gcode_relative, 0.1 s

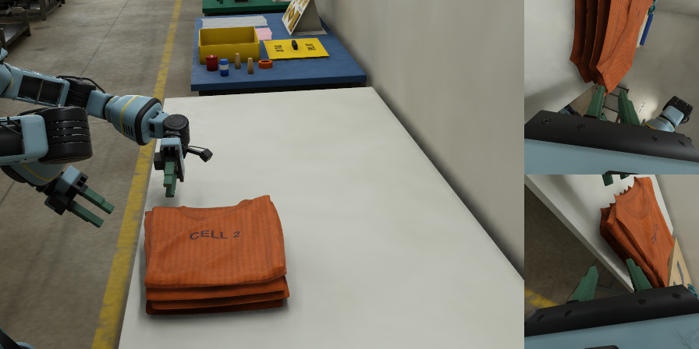R 358 73 896, 77 -9 -63, 56 -38 74, 51. L 499 185 903, -4 -94 -33, -2 -33 94, 25. Base. Camera 684 -1258 1584, 3 91 -41, 100 -4 -3

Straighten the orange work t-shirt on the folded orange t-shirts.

T1 G91 G1 X6.1 Y1.5 Z0.4 A-1.8 B-1.8 C2.6 S47.4
T2 G91 G1 X-0.5 Y-0.8 Z-0.3 A0.0 B0.0 C0.5 S25.4
